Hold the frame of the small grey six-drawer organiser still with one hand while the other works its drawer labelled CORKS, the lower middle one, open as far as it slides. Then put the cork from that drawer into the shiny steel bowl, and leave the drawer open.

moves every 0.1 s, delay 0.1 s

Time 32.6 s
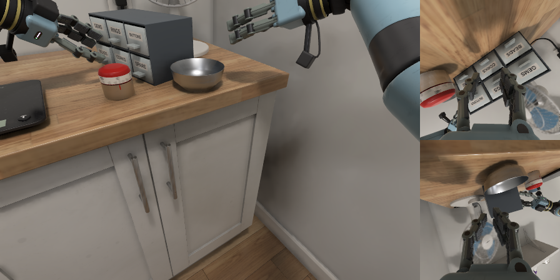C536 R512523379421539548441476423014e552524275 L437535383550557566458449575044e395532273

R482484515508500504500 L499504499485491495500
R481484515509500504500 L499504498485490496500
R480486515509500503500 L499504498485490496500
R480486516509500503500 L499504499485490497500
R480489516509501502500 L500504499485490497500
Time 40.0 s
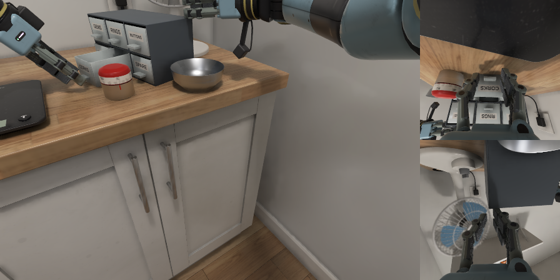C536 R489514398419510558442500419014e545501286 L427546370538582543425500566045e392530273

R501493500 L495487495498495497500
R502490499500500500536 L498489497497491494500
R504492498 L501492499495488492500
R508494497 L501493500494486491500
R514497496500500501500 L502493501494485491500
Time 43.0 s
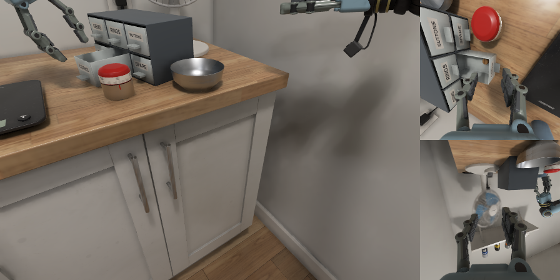C536 R542510386419511557442500418050e573520276 L430531371525592529439538430050e406524290

hold
hold
hold
R500498499
R500495499e500496499 L500500499e500498498
R500492500e500492499 Le500496496
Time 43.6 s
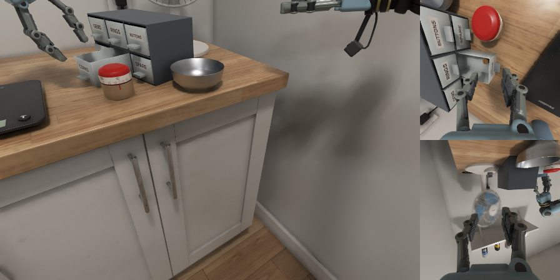C536 R542510385419511557442500418050e573521276 L430531371525592529440538430050e406524290

R500489500501500500500e500488499 L500500500e501494495
R500487499e500486499 Le501493495
R500485499e500484499 L500500499e501491494
R500484499e500481499 Le501490493
R500482499e500479499 L500501499e501489492
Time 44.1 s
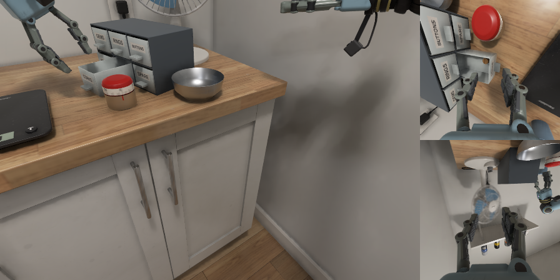C536 R542510386419511557442500418050e573521276 L430538372525592529440538430050e407527288

R500480500e500478499 Le502487492
R500480500e500477499 Le502487492
R500479500e500477499 Le502486492
R500478499e500477499 Le502486493
R500478499e500477499 Le502486493
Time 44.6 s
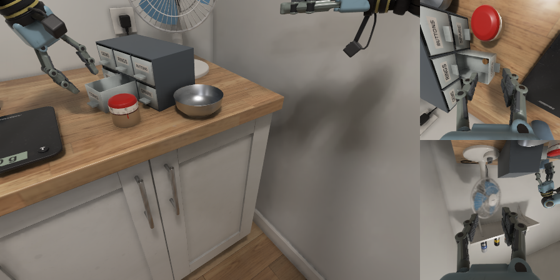C536 R542510386419510558442500418050e573520276 L430549372525592529440538430050e408531284

R500479499e500477499 L500499499e502486493
R500480500e500478500 Le502485493
R500482500e500478500 Le502486494
R500483500e500481499 Le502487495
R500484499e500484499 Le502488496
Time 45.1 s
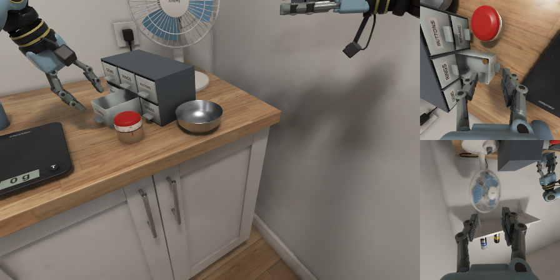C536 R542510386419511557442500418050e573519276 L430560372525592529440538430050e409534281

R500487499e500486499 L499499499e501490496
R500489500e500489500 Le501492497
R500492500e500492500 Le501494498
R500494500e500494500
R500497499
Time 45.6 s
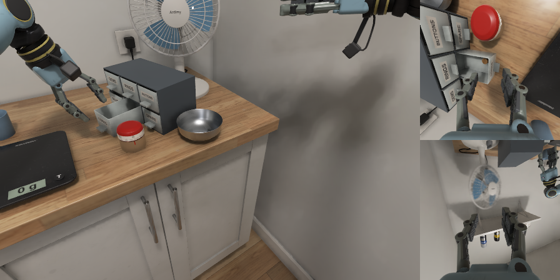C536 R542511387419511558442500418050e573518276 L430566372525592529440538430050e410536279

hold
hold
hold
L500498499498500502500
L500498499496500503500
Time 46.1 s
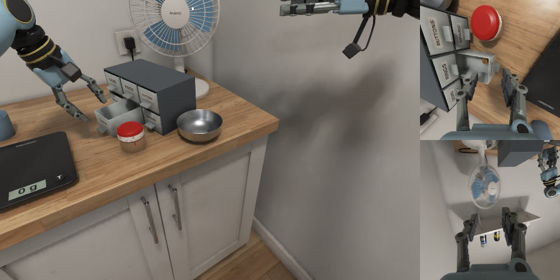C536 R542511386419511557442500418050e573517276 L430567372525593529440538430050e410535279

L500499499494500505500
L499500499492500508500
L499499498489499510500
L499499497487499511500
L499499497488500510500
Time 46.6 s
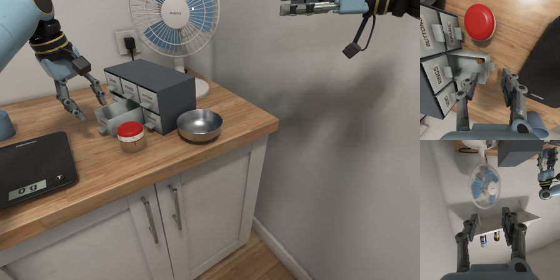C536 R542511386419511558442500418050e573517276 L429566372512598514436518425050e417532286

L499498498491500507500
L499498499495500505500
L500499499497500503500
L500500499498500502500
L500499499498500502500
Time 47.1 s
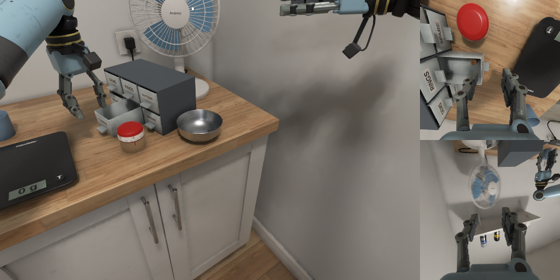C536 R542511386419511558442500418050e573517276 L429566371502600501435502424050e425527293

hold
hold
hold
L502503500
L505506500500501500500
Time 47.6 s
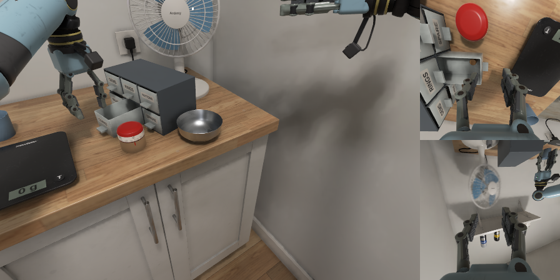C536 R542511386419511557442500418050e573517276 L429566371500600500435500424050e426527293

L507511499
L506515498
L502515497
L499512497
L498511497
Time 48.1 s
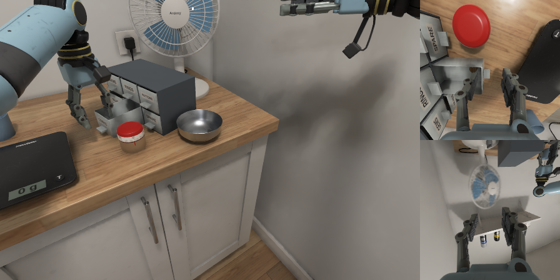C536 R542511386419511557442500418050e573517276 L431573371500600500434500424050e428529292

L498510497
L499509498
L500509499
L500508500
L500506500
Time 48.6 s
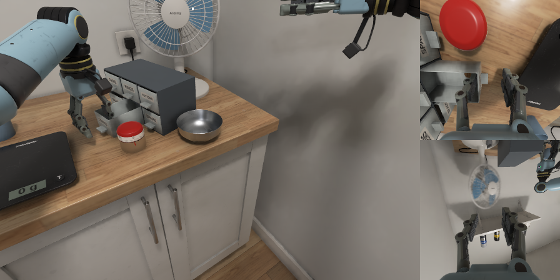C536 R542511386419511557442500418050e573517276 L431579370500600500434500424050e427530291

hold
L501501500
L502500503
L503499506
L503499508
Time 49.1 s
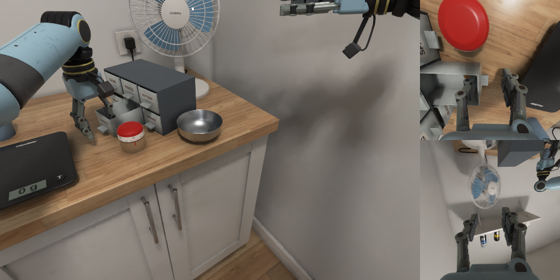C536 R542511386419511558442500418050e573517276 L431580371500600500434500425050e428530291

L503499508
L502499508
L502499508
L502499507
L502498505
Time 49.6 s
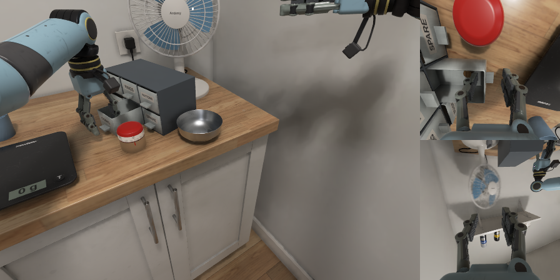C536 R542511386419511558442500418050e573517276 L433580376500600500434500424050e431525296

L502498503
L500497501
L496493495
L492489490
L490488489
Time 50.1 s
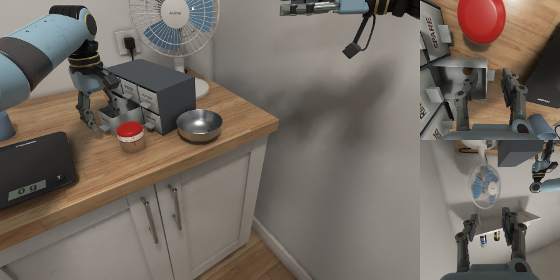C536 R542511386419511557442500418050e573517276 L432578375500600500434500425050e431524296

L491489490
L494491493
L496493495
L498491498
L499489499
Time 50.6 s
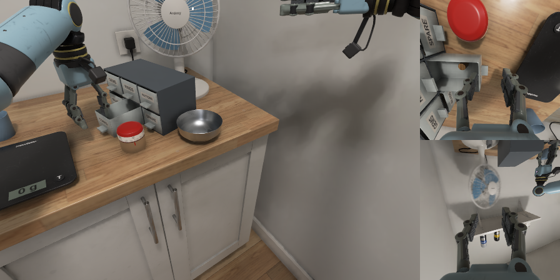C536 R542511386419511557442500418050e573517276 L429573372500600500434500425050e426528293

L500484501
L500483502
L500489501
L500496500
hold
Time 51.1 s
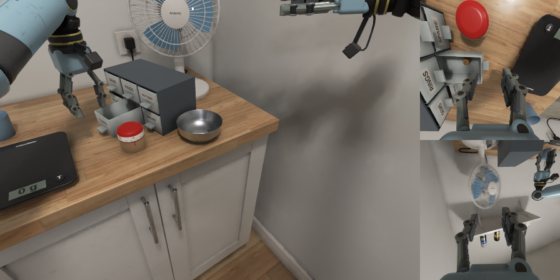C536 R542511386419511557442500418050e573517276 L428566372500600500434500424050e426526294

hold
L505500502501503502476
L510500506502506503500
L517500510503509505500
L521501514504511507500
L523501515505512508500
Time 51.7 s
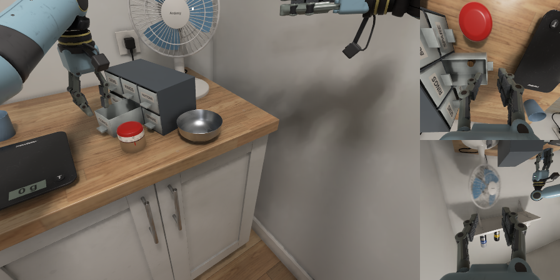C536 R542511386419511558442500418050e573517276 L433567375496600503428499430027e431525295

L522501514505512507500
L516503511504509505500
L508507507502505503500
L502511504
L499513503501501500500
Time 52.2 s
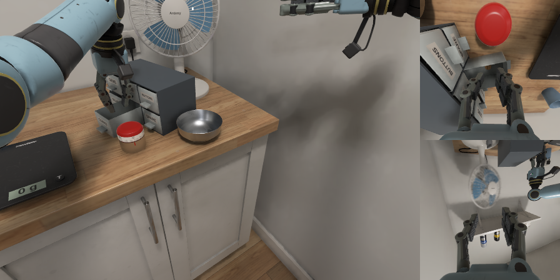C536 R542511386419511558442500418050e573517276 L442569382486598511418495444026e441524297

L499512503
L499511502
L499510501
L498510501
L498509501
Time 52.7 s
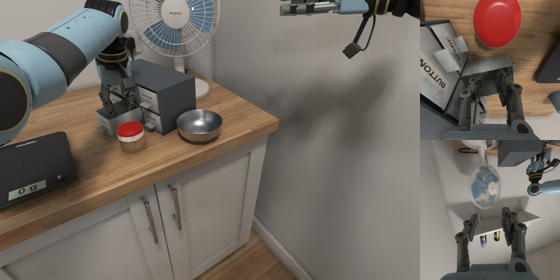C536 R542511386419511558442500418050e573517276 L442575383486598512417495444026e441523297

L499509502
L499508502
L499507501
L499504500
hold
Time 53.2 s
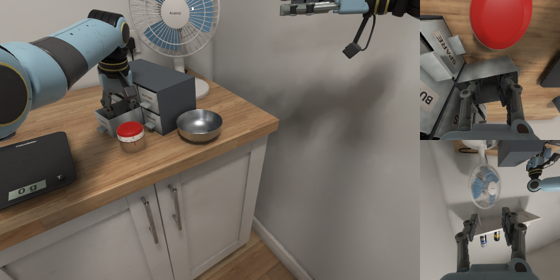C536 R542511386419511558442500418050e573517276 L441581384486598512417495444026e441522298

hold
L500500499500500500485
hold
hold
hold
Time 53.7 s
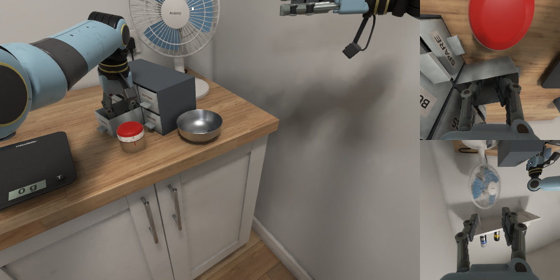C536 R542511386419511557442500418050e573517276 L441581384486598512417495444019e441522298

hold
L500499499500500500491
hold
L500500500
hold
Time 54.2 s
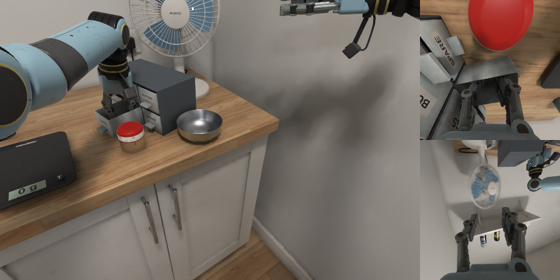C536 R542511386419511557442500418050e573517276 L441581384486598512417495444018e441522298

hold
L501492498
L502484496
L502480496
L502480496
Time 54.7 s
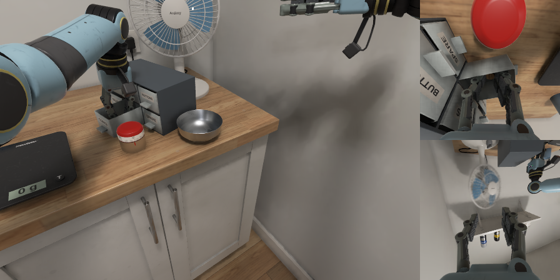C536 R542511386419511557442500418050e573517276 L441577383486598512417495444018e441523297

L503478495
L505476493500500499500
L510480486500501495500
L516486478500503489500
L521491474501504485500
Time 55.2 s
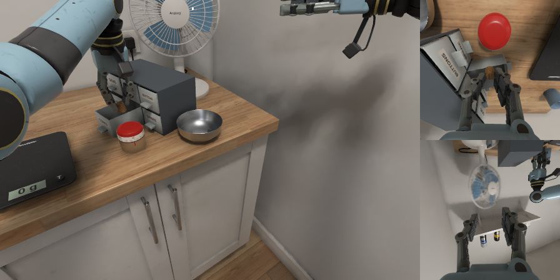C536 R542511386419511557442500418050e573517276 L445565378492599513416500445018e440527295

L526494472501504484500
L534496471500505483500
L540497473500504484500
L545500482500503490500
L549503493500501496500
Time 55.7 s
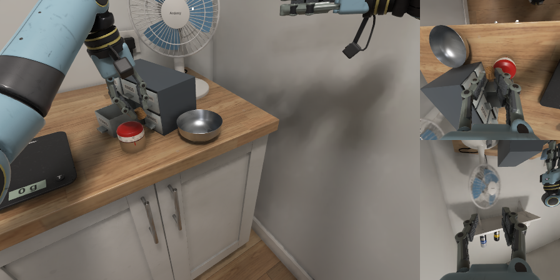C536 R542511386419511557442500418050e573517276 L462563364520597515416525452018e437538284

L549505506500499503500
L546505515500497510500
L541505521500496514500
L536504523501495516500
L529503521501496515500
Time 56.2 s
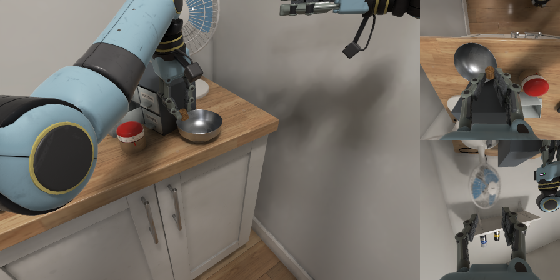C536 R542511386419511558442500418050e573517276 L487566370506599514415512448018e460532287

L522501517501497513500
L514500512501498509500
L508500507501498505500
L503500503
hold
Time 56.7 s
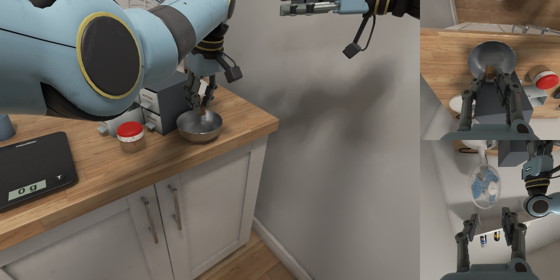C536 R542511386419511558442500418050e573517276 L496567377488598514417497444018e472515295

hold
hold
L499508499
L497517499499500501500
L496522498
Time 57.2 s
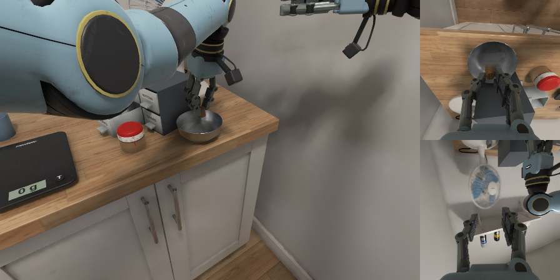C536 R542511386419511557442500418050e573517276 L496569377487598514417497444018e472514296

L497522499499500500500
L498520498
L498514499
L499511499
L500508500
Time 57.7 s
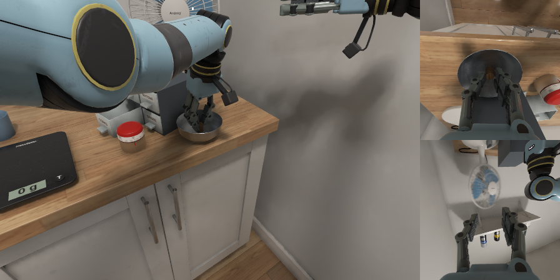C536 R542511386419511558442500418050e573517276 L494580377487598513417496444018e471513297

L500505500
hold
hold
L499500499500500500517
hold
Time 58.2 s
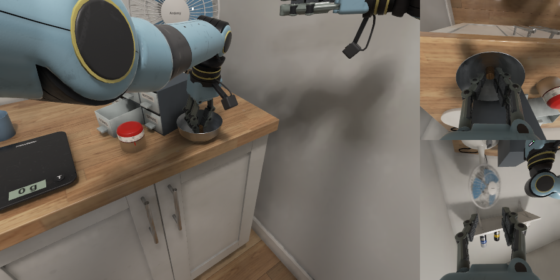C536 R542511386419511557442500418050e573517276 L494582377487598513417496444018e471512297

hold
L500499500
L500497500
L500488500
L500477499
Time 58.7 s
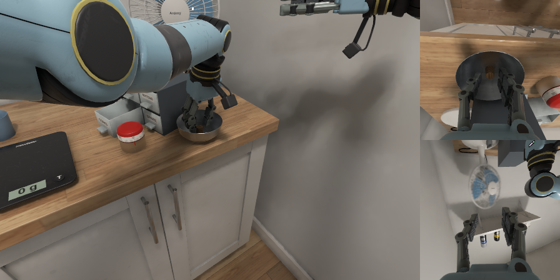C536 R542511386419511557442500418050e573517276 L494581377487598512417496444036e471512297

L501467499500501501500
L500462498499502501527
L498459492498507502500
L496460486498513503500
L492466486500517504500
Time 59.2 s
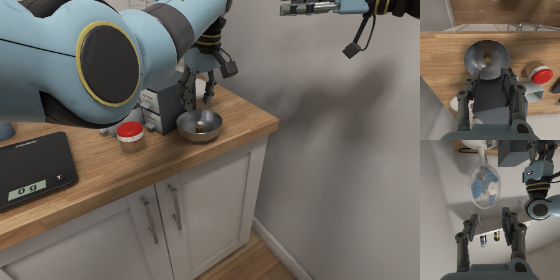C536 R542511386419511557442500418050e573517276 L493562375486598513413494451049e472516295

L488473491502518504500
L486479496503518504500
L485484499504518505500
L484487501505518505500
L483489502506517505500
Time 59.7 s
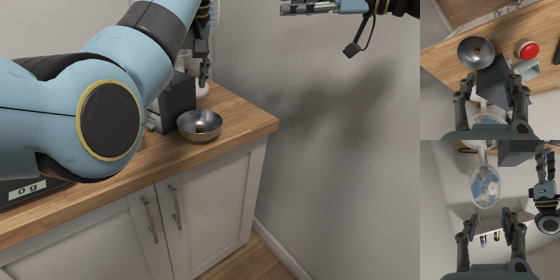C536 R542511386419511557442500418050e573517276 L487550372485596522403490478063e473524288

L483491503507517505500
L483492504507517505500
L483493504507516505500
L484494505508516505500
L484495505508516506500
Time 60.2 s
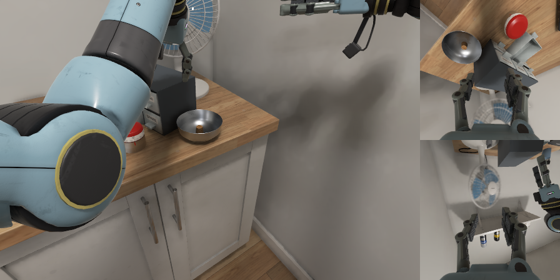C536 R542511386419511557442500418050e573517276 L477545374487590541402481511063e468532284

L484496505508515506500
L484496505509515505500
L485496506509516505500
L485496506509516506500
L486497505508515506500
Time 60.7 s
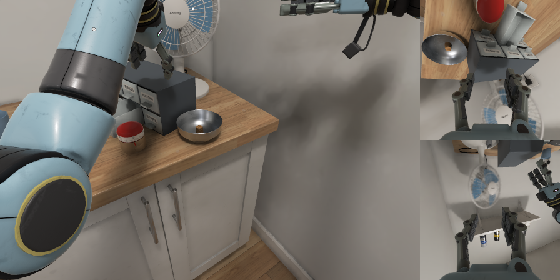C536 R542511386419511557442500418050e573517276 L469543377493581558413467536063e460539279

L486497505508515505500
L486496505509516505500
L486497505509516506500
L486497504509515506500
L487497504509515506500
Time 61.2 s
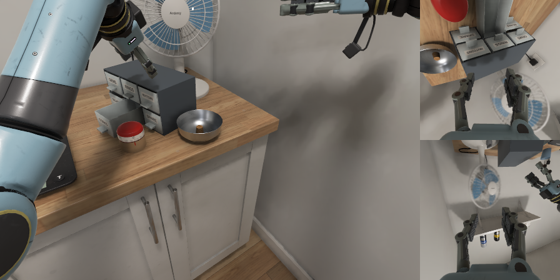C536 R542511386419511557442500418050e573517276 L461541380504570571431451553063e447545275

L487497504509515506500
L487496505509515506500
L488497504509515506500
L489497503509515506500
L488497503509515506500
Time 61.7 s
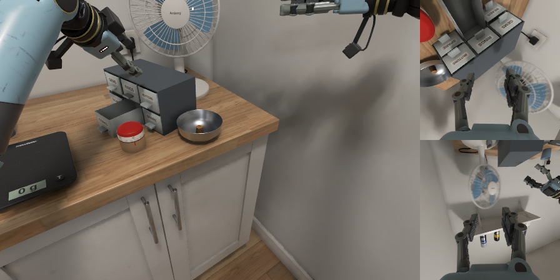C536 R542511386419511557442500418050e573517276 L455540383518559579454434559063e430547271

L488496503509515507500
L489497503509515507500
L490497503509515506500
L489497502509515506500
L489496502509515507500
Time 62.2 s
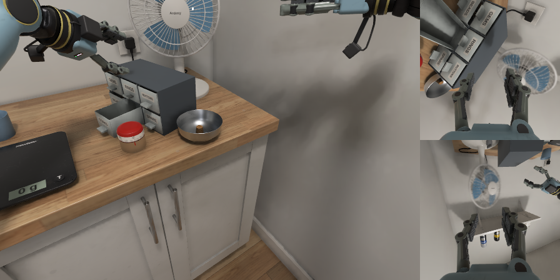C536 R542511386419511557442500418050e573517276 L449538384534548581480420556063e413545268

L490496502509515508500
L491496502509514507500
L491496501509514507500
L490496501509514508500
L491496501509514508500
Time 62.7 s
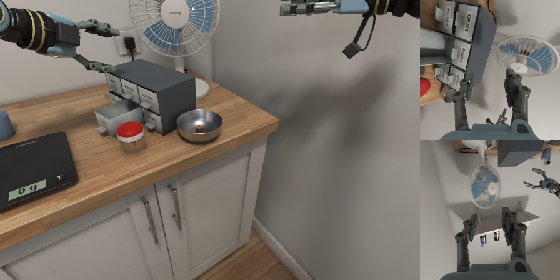C536 R542511386419511557442500418050e573517276 L444536386550541576507410543063e401539268

L493497501507512506500
L495497501506510505500
L497498500504506503500
L498499499502503502500
L498499499501502502500
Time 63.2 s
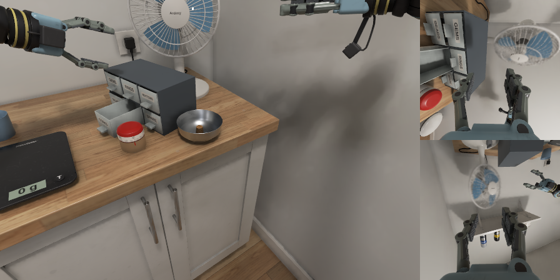C536 R542511386419511557442500418050e573517276 L441535386560537571522407530063e397535269

L499499500501502501500
L500499500501502500500
hold
hold
L500500499
R500504500e500504500 L500504499e500504500
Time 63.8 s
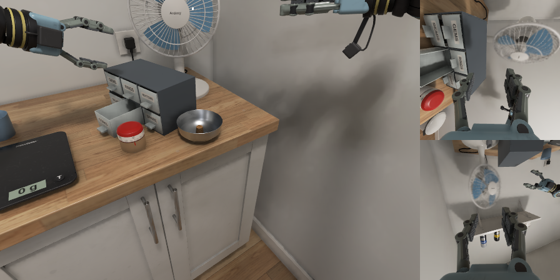C536 R542511386419511557442500418050e573517276 L440535386561537570524407528063e396535270

R500512500e500512500 L500511500e500512500
R500520500e500520500 L500519500e500519500
R500524500e500524500 L500525500e500522499
R500526500e500524500 L500527499e500523499
R500523499e500524500 L500522499e500522500
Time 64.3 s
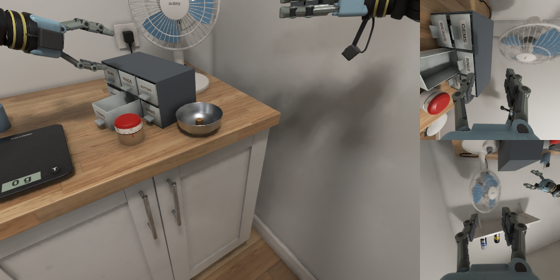C536 R542512387419511557442500418050e573519276 L440536386561537570524407528063e396536269

R500520499e500523500 L500519500e499521501
R500519499e500523500 L500520500e499521500
R500519500e500523500 L500520499e499521500
R500518500e500523501 L500518499e498520501
R500513499e500522501 L500513500e497519502
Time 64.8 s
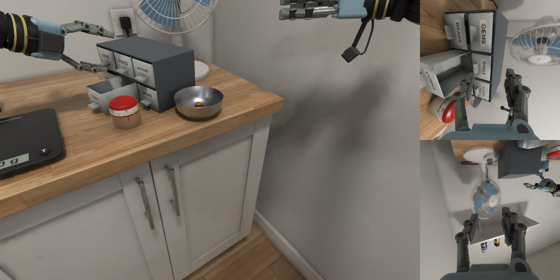C536 R542512386419511558442500418050e573519276 L440537386561537570524407528063e396535269

Re500513501 Le498510502
hold
hold
hold
hold
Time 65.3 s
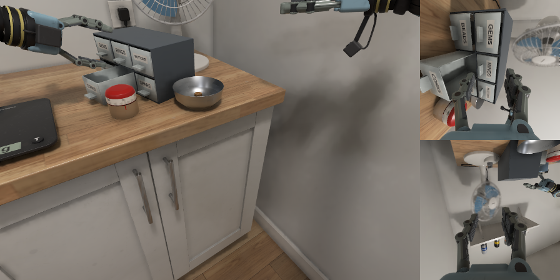C536 R542510386419511557442500418050e573519276 L440534386561537570524407528063e395534270

L505505503
L510508507500500501500
L511508509
L510505509
L508503508
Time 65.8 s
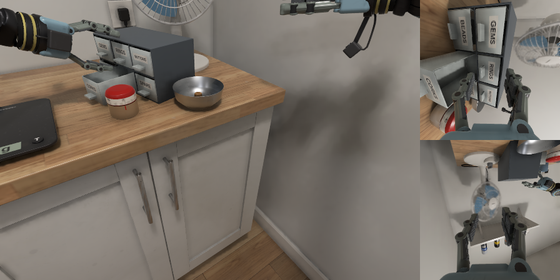C536 R542510386419511558442500418050e573519276 L443537388561538570525407528063e400536272

L507502507
L506501507
L505500506
L503500503
hold
